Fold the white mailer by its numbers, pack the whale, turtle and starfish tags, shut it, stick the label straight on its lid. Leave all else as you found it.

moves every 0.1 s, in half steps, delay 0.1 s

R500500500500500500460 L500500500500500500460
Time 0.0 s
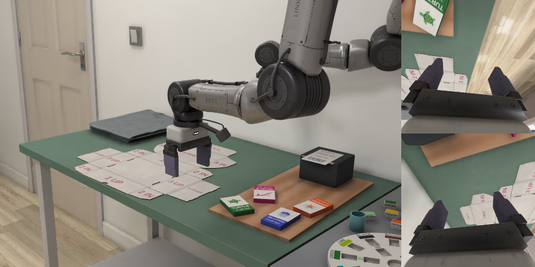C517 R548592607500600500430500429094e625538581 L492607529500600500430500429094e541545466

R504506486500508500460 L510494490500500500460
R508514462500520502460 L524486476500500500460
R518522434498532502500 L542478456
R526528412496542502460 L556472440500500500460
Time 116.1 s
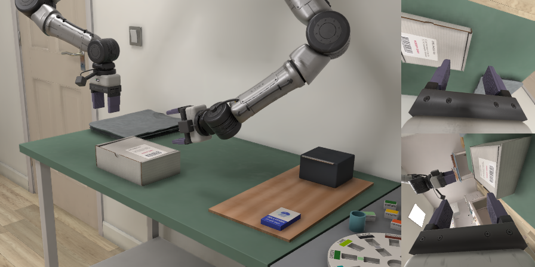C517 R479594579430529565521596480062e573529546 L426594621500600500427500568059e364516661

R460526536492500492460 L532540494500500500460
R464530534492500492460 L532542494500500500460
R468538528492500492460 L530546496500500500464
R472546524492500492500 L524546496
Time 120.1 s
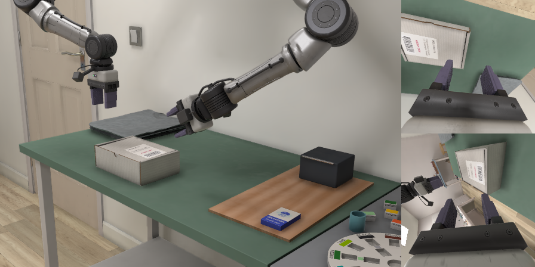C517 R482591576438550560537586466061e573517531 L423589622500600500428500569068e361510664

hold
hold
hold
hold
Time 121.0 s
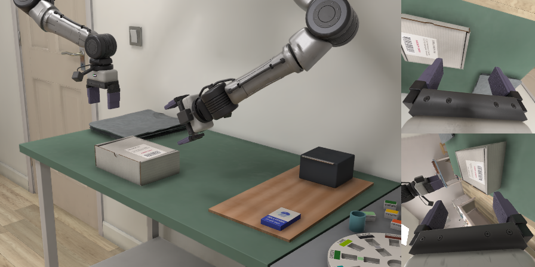C517 R482591576437550560536587466094e573518532 L423589622500600500428500569094e361510664

hold
hold
hold
hold
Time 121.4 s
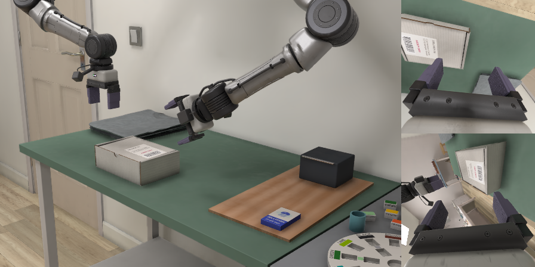C517 R482591576437550560536587466094e573518532 L423589622500600500428500569094e361510664

hold
hold
hold
hold
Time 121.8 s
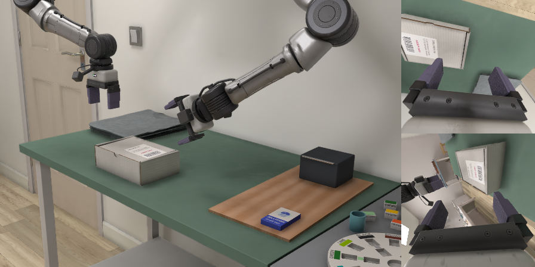C517 R482591576437550560536587466094e573518532 L423589622500600500428500569094e361510664

done
